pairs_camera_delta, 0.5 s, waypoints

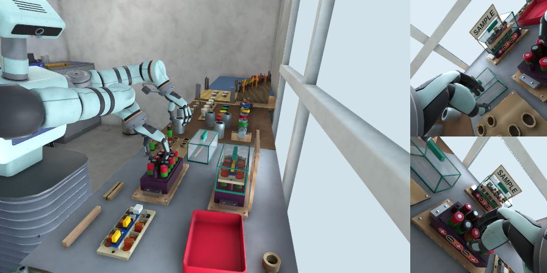R -150 65 725, -5 92 38, 98 12 -17, 25, tips 13 21 105, 20 58 105, 5 58 106. L -98 -53 880, -5 92 38, -98 -12 16, 26, tips 12 -20 105, 20 -58 106, 5 -59 105. Base. Camera 426, 5 -92 -38

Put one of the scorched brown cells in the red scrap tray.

R: position x=+1 y=+4 z=+2 grip=-25 thumb thumb_x=+0 thumb_y=+4 thumb_z=-1 index index_x=+0 index_y=-10 index_z=+0 middle middle_x=+0 middle_y=-11 middle_z=+0 | L: position x=+0 y=+0 z=+0 grip=-1 thumb thumb_x=+0 thumb_y=+0 thumb_z=+0 index index_x=+1 index_y=-1 index_z=+0 middle middle_x=-1 middle_y=-1 middle_z=+0 | base forward=+0 left=+0 turn_left=+0.0
